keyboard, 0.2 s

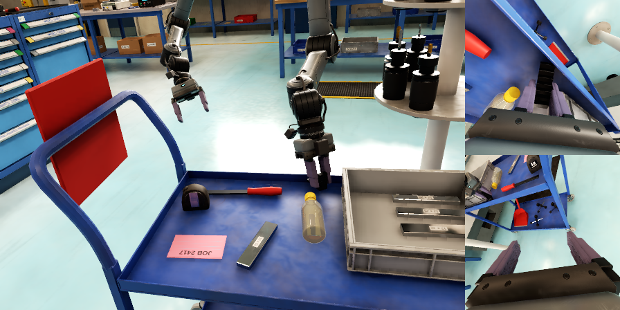R -188 450 1215, 24 68 -70, -95 30 -4, 94. L 188 526 814, 13 95 -29, 92 0 39, 29. Base. Camera 1223, -4 46 89, 100 10 0

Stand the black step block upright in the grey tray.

L> r30 x10
